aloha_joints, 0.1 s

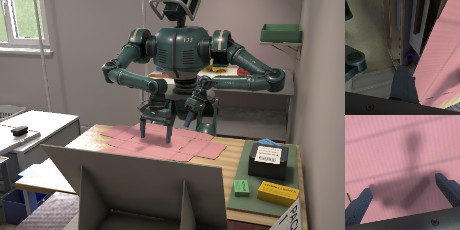R joints 76 3 -85 69 -112 87 77, 522 29 33, 13 -4 -99, -20 -98 1, 110. L joints 59 55 -93 143 36 -68 -11, 305 104 15, 33 -34 -88, 90 -18 40, 0. Torso joints 299. Base. Camera 1736 482 594, -90 -28 -34, -29 96 -2
[1.025, 0.963, -1.619, 2.495, 0.629, -1.181, -0.191, 0.00, 1.330, 0.061, -1.489, 1.206, -1.952, 1.524, 1.348, 1.00, 0.299, 0.000, 0.000, 0.000]

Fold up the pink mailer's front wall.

[1.020, 0.967, -1.622, 2.497, 0.608, -1.175, -0.191, 0.00, 1.329, 0.057, -1.489, 1.201, -1.954, 1.520, 1.347, 1.00, 0.299, 0.000, 0.000, 0.000]
